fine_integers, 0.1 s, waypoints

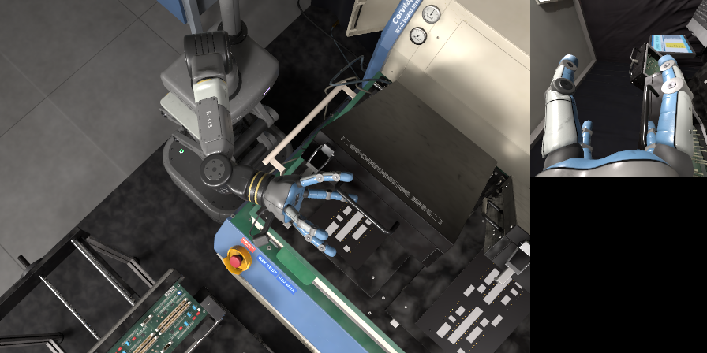R 551 -180 818, 91 32 27, -5 72 -69, 126, tips 0 -73 123, 72 0 123, 0 74 123, -72 0 123. Camera 583 -391 1658, -19 20 -96, 73 69 0
55071,-18015,81792,-7031,11038,-3913,12610,0,-7281,12310,7247,0,12324,0,7383,12279,-7244,0,12325

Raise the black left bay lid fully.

54786,-14601,86009,-6646,10601,-4148,11904,0,-7253,12323,7235,0,12329,0,6931,12444,-7235,0,12329
